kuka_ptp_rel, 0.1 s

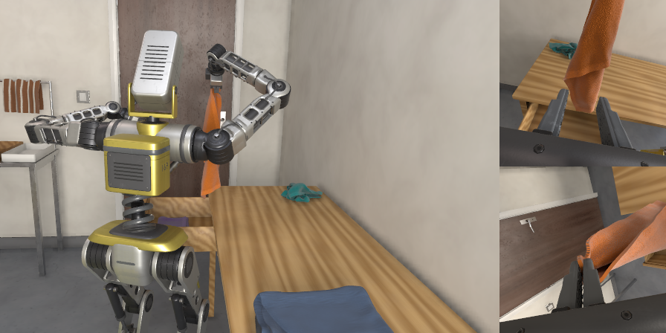R joints 130 35 -80 99 -91 86 -37, 473 -86 1289, 73 20 -65, -63 -17 -76, 4. L joints 71 76 -58 119 130 -45 -40, 426 152 1103, 32 -87 -37, -94 -34 0, 37. Torso joints 376. Base. Camera -1096 -537 1363, 95 18 -24, 19 -98 5

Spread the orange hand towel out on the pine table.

R: GRIP(0.0)
